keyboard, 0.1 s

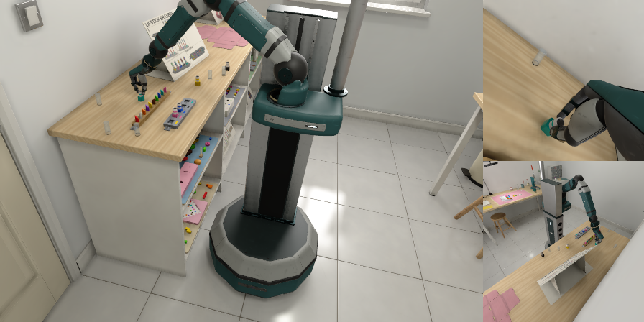R -408 681 1333, 0 100 0, -89 1 45, 6, tips 15 30 124, 16 59 125, 6 44 73. Base. Camera 1526, 4 62 79, 100 -6 0

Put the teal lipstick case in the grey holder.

> r7 x6 thumb 0 1 0 index 0 -1 0 middle 0 0 -1
